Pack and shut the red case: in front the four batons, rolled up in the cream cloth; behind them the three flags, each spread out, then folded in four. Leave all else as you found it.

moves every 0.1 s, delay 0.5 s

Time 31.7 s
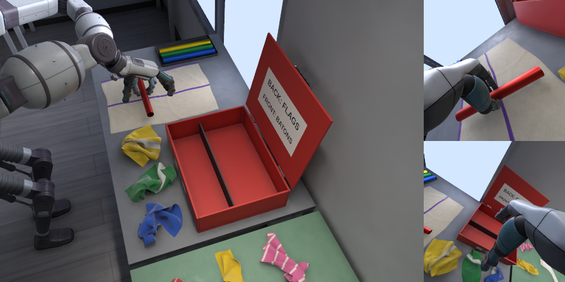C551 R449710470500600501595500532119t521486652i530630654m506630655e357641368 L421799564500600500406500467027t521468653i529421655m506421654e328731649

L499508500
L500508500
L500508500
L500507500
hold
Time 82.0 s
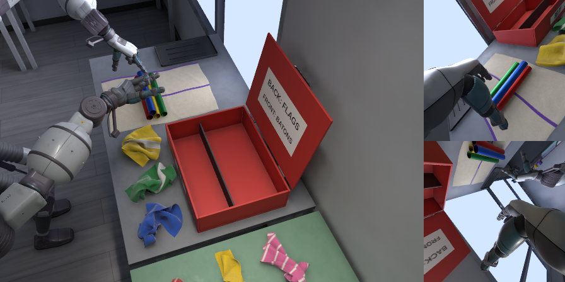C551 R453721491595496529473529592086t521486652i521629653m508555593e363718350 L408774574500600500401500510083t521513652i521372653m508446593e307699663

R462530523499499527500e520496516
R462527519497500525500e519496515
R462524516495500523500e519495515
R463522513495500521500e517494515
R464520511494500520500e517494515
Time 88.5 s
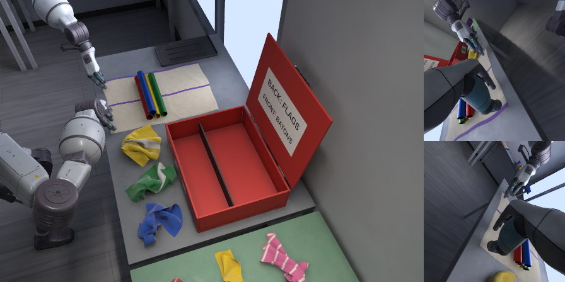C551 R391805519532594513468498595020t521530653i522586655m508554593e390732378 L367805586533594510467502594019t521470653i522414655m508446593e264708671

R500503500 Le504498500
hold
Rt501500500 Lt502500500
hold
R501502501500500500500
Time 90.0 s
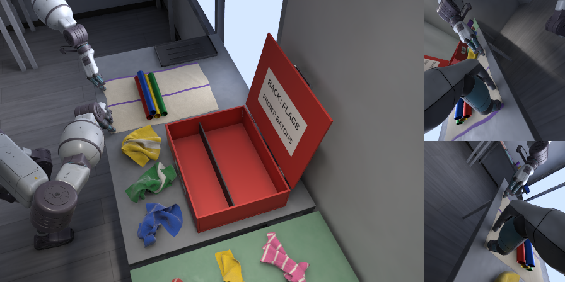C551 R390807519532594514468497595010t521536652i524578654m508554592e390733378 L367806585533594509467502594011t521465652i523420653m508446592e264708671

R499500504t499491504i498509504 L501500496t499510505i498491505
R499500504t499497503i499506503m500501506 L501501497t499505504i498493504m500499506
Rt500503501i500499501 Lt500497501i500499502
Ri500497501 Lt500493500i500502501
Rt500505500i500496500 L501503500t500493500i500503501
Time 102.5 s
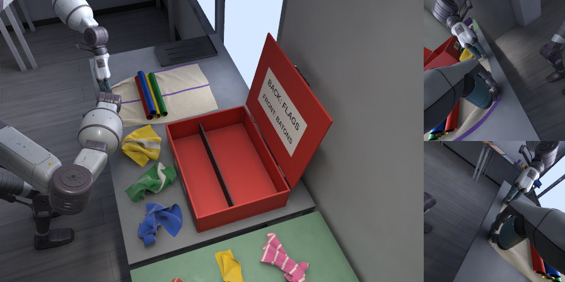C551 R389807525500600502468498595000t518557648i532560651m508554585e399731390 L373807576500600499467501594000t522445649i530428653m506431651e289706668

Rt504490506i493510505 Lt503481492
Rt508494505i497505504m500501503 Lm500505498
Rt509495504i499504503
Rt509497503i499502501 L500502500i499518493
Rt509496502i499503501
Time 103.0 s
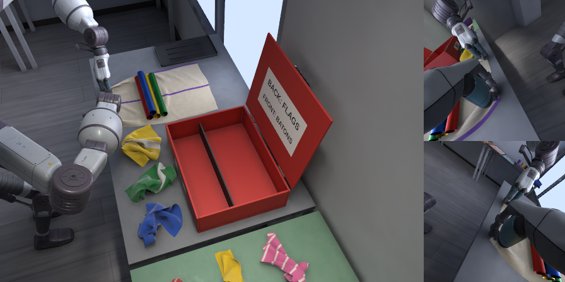C551 R388808526500600502468498595000t514559649i528561652m509553590e399731390 L373807576501600499467502594000t522445649i530428654m506432652e290706668

Rt510507498i501491497m500500498
Rt511518493i503481491m500500496
Rt512524490i504476488 L500500500
Rt512525490i504476487m500500496
Rt512524490i504479489m500500496
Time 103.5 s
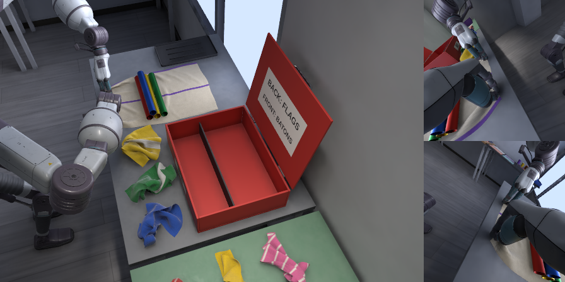C551 R389808526500600502468498595000t512559650i526560653m509554592e399731390 L373807576501600498467502594000t522445650i531429654m506433652e290706668

hold
Rm500500496
hold
Rm500500496
Rm500500496
hold
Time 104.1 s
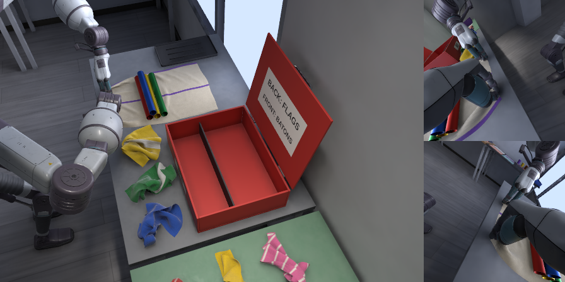C551 R389808526500600502468498595000t512561650i527555652m508557588e399731390 L373807576500600499467501594000t522445650i531429654m506433652e290706668

Rm500500496
hold
hold
Rm500499498
hold
hold
Rm501499498
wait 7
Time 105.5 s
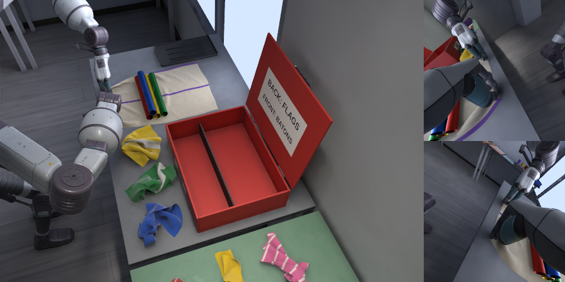C551 R389808526500600502468498595000t512561649i527554652m509559582e399731390 L373807576500600499467501594000t522445650i531429654m506433652e290706668

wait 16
R501493502i504480489m500499499
R502486503t511513495i502489494m500498500
R502482505t509495501i499507501m500497505
R502484504t506483503i497517504m500495508
R501490503t506481504i497518504
R501496501i496519504m500499505
Rm500501503 Lm500505498
Rt505496501
Lt503480492
Rt502497500i500504501m500500501 Lm501505498
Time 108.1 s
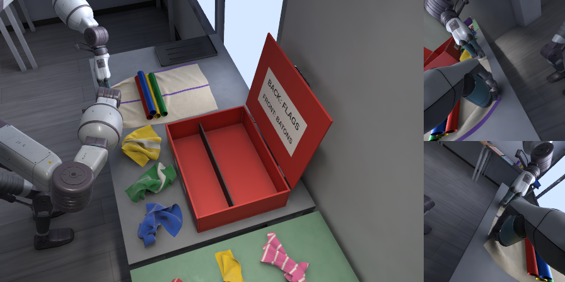C551 R389801527500600502468498595000t512558649i527556651m509554589e401729391 L373807576500600499467501594000t522445650i531429654m506433652e290706668

Rt500486502i500517503m499501514
Rt500468503i502536503m498513538 Li498519493
Rt500454500i503542500m497548556 Lt502480491m500506497
Rt501462498i506535496m498571544
Rt501475495i505521495m499560520 Li499520492m501507497
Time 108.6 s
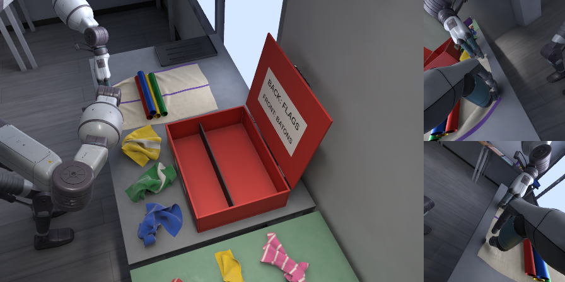C551 R389801527500600502468498595002t521542653i524574655m509554593e401729391 L373807576500600499467501594000t522445650i531428654m505433652e290706668

Rt500489497m500530502 Li500520492
Ri501503499m500510499
Lt503479490
hold
Rt500502501i500500499m500498500
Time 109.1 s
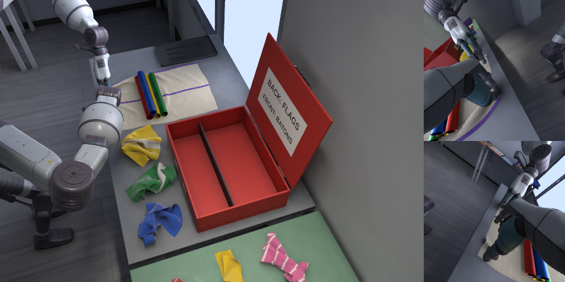C551 R389801527500600502468498595104t521493654i528624655m506611655e401729391 L373806575500600499467501594000t522445650i529428654m505433653e290706668

Rt500505501i500496500m500494500
R501501499t500509501i500494500m500491500
R501502499t500511501i500494499m500490500
R501502499t500511500m500489500
R501502499t500508500i500494499m500489500
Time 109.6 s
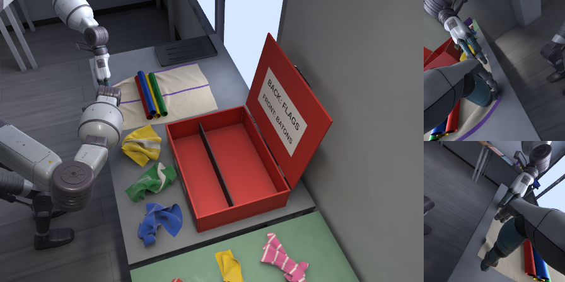C551 R389801527500600502468498595119t521486652i530627654m506630654e401729391 L373806576500600499467501594000t523445651i531429654m506433653e290706668

R501502499i500493499m500489500
R501502499t500502499i500490500m500489501
R501502499t500505500i500490500m500489500
R501502499t500508500i500489500m500489500
R501502499t500510500i500489500m500495500
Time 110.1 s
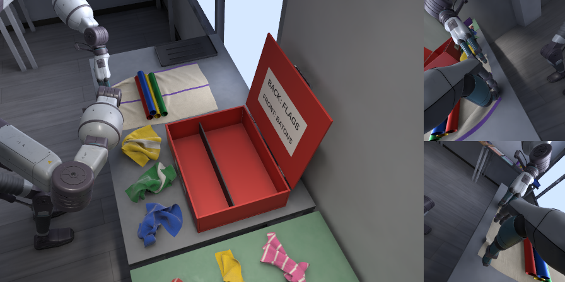C551 R390801527500600502468498595094t521501656i530616655m506615654e400729391 L373806575500600499467501594000t523445651i531429654m506433653e290706668

R501502499t500510500i500495500m500495500
R501502499t500511500i500496500
R500502499t500501500m500498500
R500502499t501509499i500490499m500495499
R501502499t500501500i500499500m500499500
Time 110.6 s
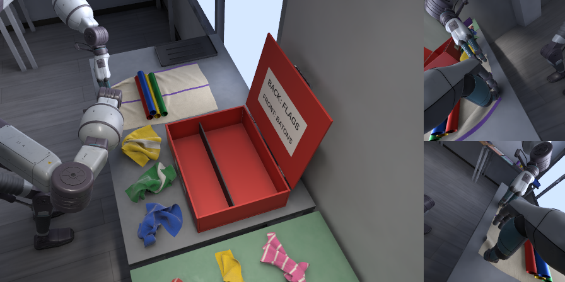C551 R390802526500600502468498595070t521509653i530600655m506598654e400729391 L373806576500600499467501594000t523445651i531429654m506433653e290706668

R501502499i500501500
R501502499t499500500
R501502499t500501500i500502500m500501500
R501502498
R501502498
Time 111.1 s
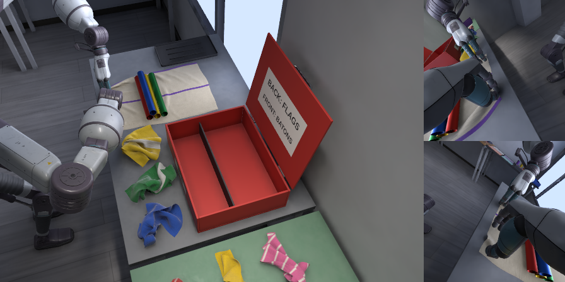C551 R390803526500600502468498595050t522521653i530590654m506593654e400730390 L373806576500600499467501594000t523445651i531429654m506433653e290706668

R501502499
R501502499
R501502499
R501502499
R500503500
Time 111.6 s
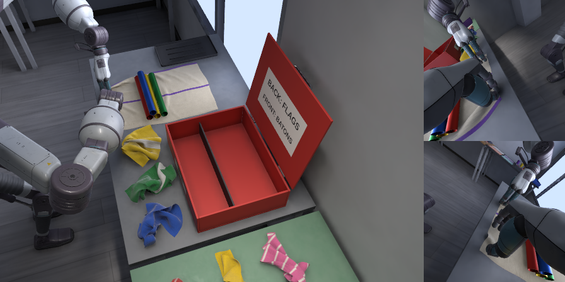C551 R391804525500600502468498595053t521521653i530594654m506594654e399730389 L373806576500600499467502594000t523445651i531429654m506433653e290706668

R500505500
R500506500
R500505500
R500503500
hold
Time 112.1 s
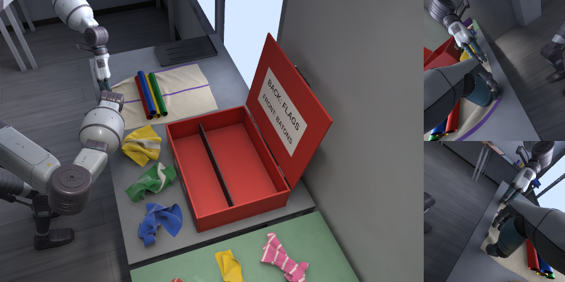C551 R392805525500600502468498595052t521521653i530594654m506594654e399731389 L373806575500600499467501594000t523445651i531429654m506433653e290706668

hold
R500502501t500501500
Rt501506500i500497500m500498500
R500502502t501516498i500491499m500495499e502497503
R499502502t501519497i500489499m500494499e502498503
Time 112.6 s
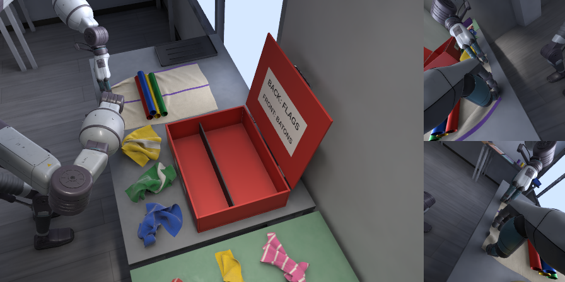C551 R391807525500600502468498595053t521521653i530594654m506594654e399731390 L373806576500600499467501594000t523445651i531429654m506433653e290706668

R499502502t502524494i500485497m500491498
R499500502t501515497i500489498m500492499
R500499502t500503500i500496500m500495500
R500500502t499494502i500502501
R500500502t499491503i500504502m500501501
R499500502t499490503i500505502
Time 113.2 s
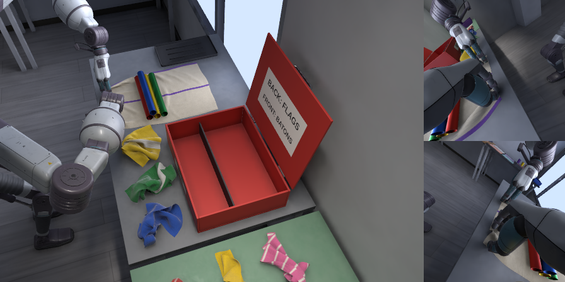C551 R391807525500600502468498595029t522537651i530585654m506589653e400731391 L373807575500600499467502594000t523445651i531429654m506433653e290706668

R499500502t499490502i500505501m500502501
R499500502t500493502i500502501m500500501
R500501502t500495501
R500501502t500499501i500499500
Rt500503500i500497500m500499500
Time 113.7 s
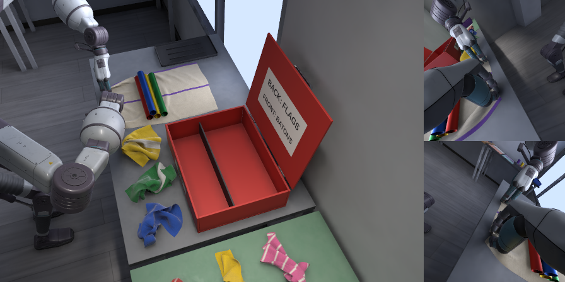C551 R391807526500600502468498595021t522541651i530580654m506583653e400731391 L373806575500600499467501594000t523445651i531429654m506433653e290706668

R499502502t501510498i500493498m500497499
Rt501517496i500490497m500495498
Rt502520494i500488496m500493497
R500500501t499494502i500504502m500501501
Ri500508503
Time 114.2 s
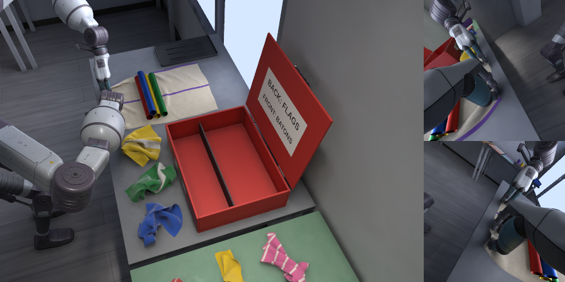C551 R391807527500600502468498595029t522533653i530583655m506583655e401731392 L373806575500600499467501594000t523445651i531429654m506433653e290706668

Rt499497502i500502501m500501501
Rt501512497i500491498m500495499
R500501500
R500501501t501509497i500493498m500495499
Rt500502500i500498500m500498500
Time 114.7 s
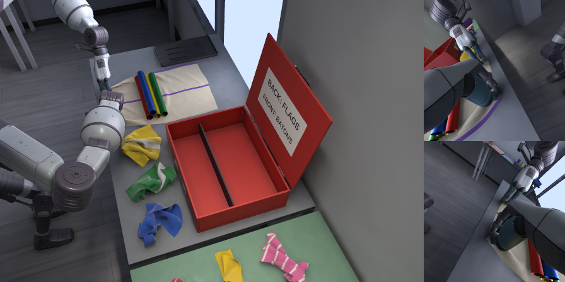C551 R390807528500600502468498595012t522545651i530575654m506579653e401732393 L373806575500600499467501594000t523445651i531429654m506433653e290706668

R499500501t500503499i500497499m500498500
hold
R499500501t501508497i500493498m500497499
R500500501
R500500502t502515494i500489496m500495498
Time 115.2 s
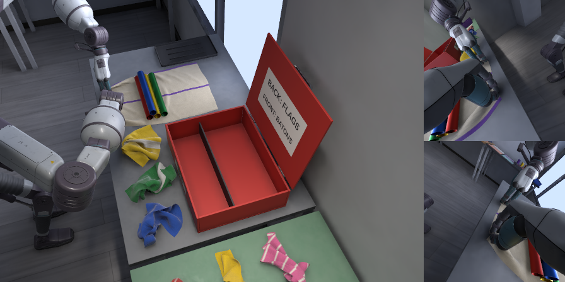C551 R390807528500600502468498595001t522551650i530571653m506574653e401732393 L373806575500600499467501594000t523445651i531429654m506433653e290706668

Rt502519492i499487494m500495498
Rt503520492i499486494m500495498
Ri499485494
R500500501t503519492
Rt503519492i500483494m501496499
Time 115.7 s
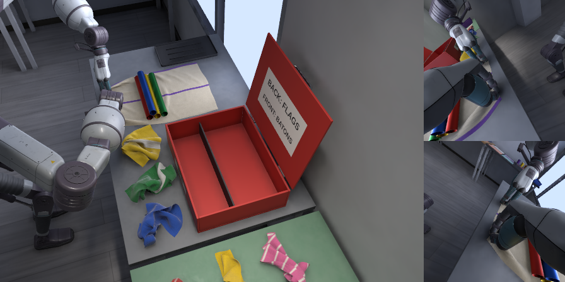C551 R390807529500600502468498595000t522552650i530570653m506571652e401732393 L373806575500600499467501594000t523445651i531429654m506433653e290706668

Rm501495499
Rt503520491
Ri499483493m500495498
Rt502521491m500495498
hold
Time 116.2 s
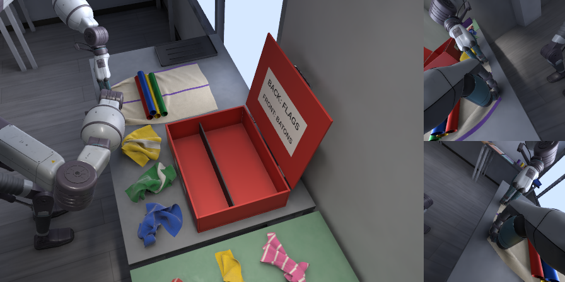C551 R390807529500600502468498595000t522554650i530571653m506569652e401732394 L373806575500600499467501594000t523445651i531429654m506433653e290706668

Ri499482493
hold
Rt502521491
Rm501495498
R500499501 L501499500
R502490501499499502500t502521491 L504491501499500502500
R505480502498499504500 L508482503498500504500
R509475503498500506500 L511475504498500505500
R511476504498500506500t502522490i498481492m500494497 L512475504498501505500e508489498
R513477505498500506500 L513476504498501506500e511491497
R514477505498500506500 L515477505498500506500e513493496
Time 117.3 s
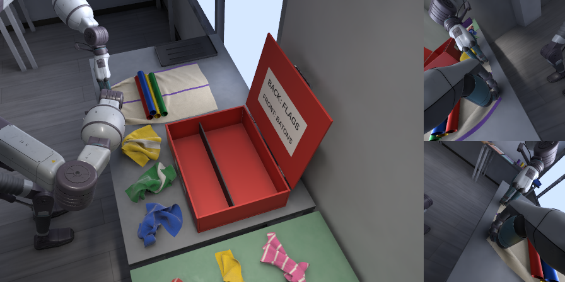C551 R390806529499600502467498595000t523554651i531570654m506568653e402732394 L373805576500600498467502594000t523445651i531429654m506433653e290705668

R516479506497500506500 L516479505498500507500e513495497
R518480506497500506500e508493512 L518480506498500506500e515494496
R520481507498500506500e508492514 L519481506498500506500
R521481507498500506500 L521482507498500506500
R521485507497500507500 L521484507498500507500
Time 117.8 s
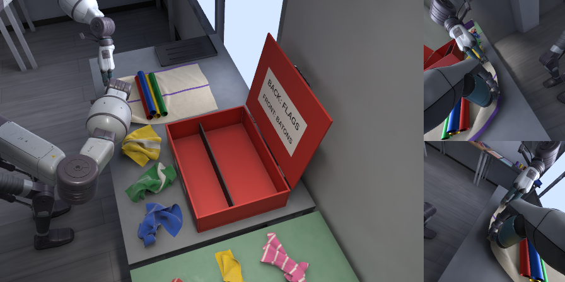C551 R395794531489599499467498595000t523555651i532570654m506568653e404727397 L379793578490599495468502595000t523445651i531429654m506433653e294702667

R522486508497500507500 L522486507498500507500
R524487509498500507500 L524487508498500507500
R525488508498500507500 L525489508498500507500e526498490
R525491508497500507500e508498521 L525491509498500508500e526497489
R525494509497500507500e508498523 L525493508498500507500e527499488
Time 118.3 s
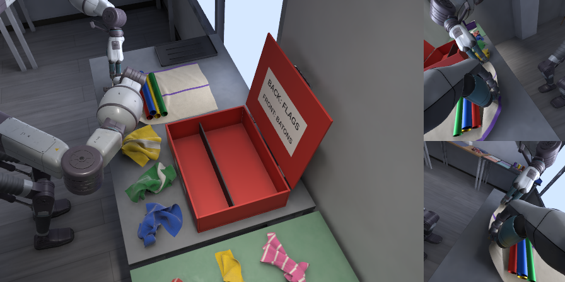C551 R404784534478597494467498595000t522554651i532570654m506568653e408724404 L388784581479597491468502595000t523445651i531429654m506433653e302700665

R526497510497500506500e508499524 L526497509498500507500e526503487
R526501509498500506500e507504524 L526501509498500507500e527506487
R526503509498500506500e506505525 L526504509498500507500e528507486
R526505509498500506500e506505527 L526505508498500506500e528507485
R525509509497500506500e505506528 L525508508498500506500e528510484
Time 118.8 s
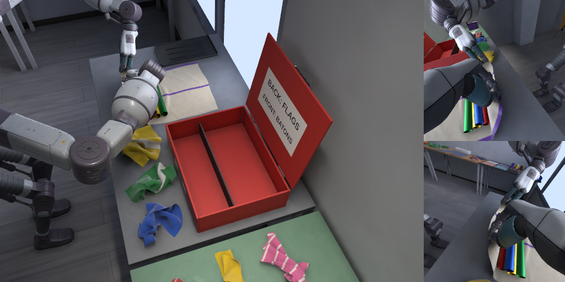C551 R416778538466593490468498595000t522555651i532570654m506568653e412724414 L400778585467594487468502595000t523445651i531429654m506433653e314699660

R524511508497500506500e505507529 L524510508498500506500
R523513508498500506500e504508529 L523513508498500506500e526519482
R522515508498500506500 L522515507498500506500e524525482
R519518507498500505500 L519518506499500506500e522526482
R517520506497499505500 L517521505499500505500e521527482
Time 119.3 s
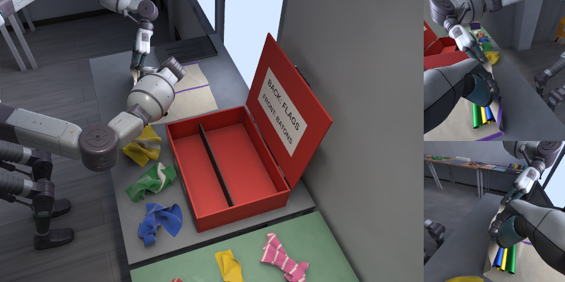C551 R428780542455589487468498595000t522555651i532570654m506568653e415726427 L412780589457589483468502595000t523445651i531429654m506433653e328703653

R513523505 L513523504499501503500e516527484
R510522504499500501500 L510522503500501502500
R505514502 L505514502
R502505500
L499500500
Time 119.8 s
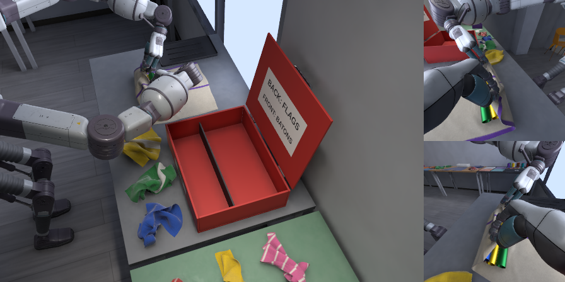C551 R438788546446583483468498595000t522555651i532569654m506568653e416731441 L422787592448583480467502594000t523445651i531429654m506433653e340715644

hold
hold
hold
hold
R501500498 L501500503
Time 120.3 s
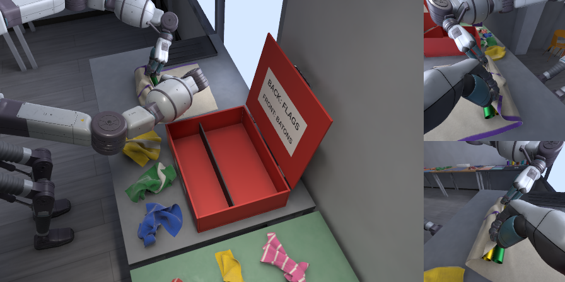C551 R441793547445582483468498595000t522555651i532569654m506568653e416734446 L425793593446582480468501595000t523445651i531429654m506433653e344720640

R503500496 L501500505
R505500495 L500500507
R505501495t503521491i497482493 L500500506
R504500496t502511495i498490496m500499499 L500500506t501489495i498512495m500501499
R502500497t501493500i499503499m500508501 L500500504t500507501i499498499m499491501
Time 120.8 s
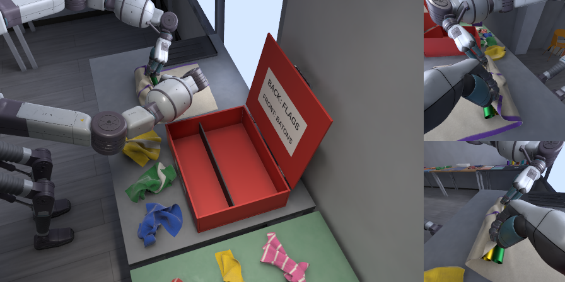C551 R441794547446582483468498595000t522555651i532569654m506568653e416734446 L425793594446582481468501595000t523445651i531429654m506433653e344720640

R502500497t500480502i500512500m500514501 L500500503t499520502i499489500m499485501
R502500497t501477503i499514501m500514502 L500500503t500523503i500487501m500485502
R503500497 L500500503m500491501
R503500498t500494501i500504501m500503501 L500500503t500506500i500496500m500497500
R502500498 L501500504t500501500
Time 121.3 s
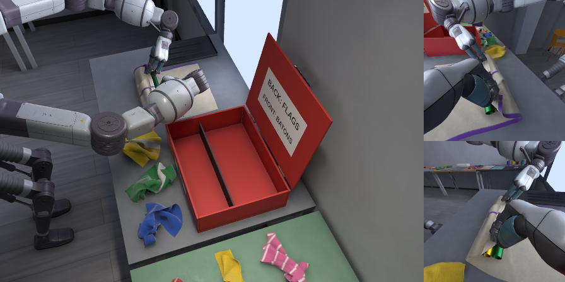C551 R443794544446582483468498595000t521554650i530570654m506570653e416734445 L425793597446582481468501595000t521446650i530429654m506431653e343721640

R502500498t500501500i500499500 L501500504
R502500497 L500500503
R503500497t500499500i500500499 L500500503t500502500i500498500m500498500
R507497498t500496500i500504500m500504500 L504497506t500505500i500495500m500494500
R512494498t500492500i500508500m500507500 L508493509t500509500i500492500m500491500
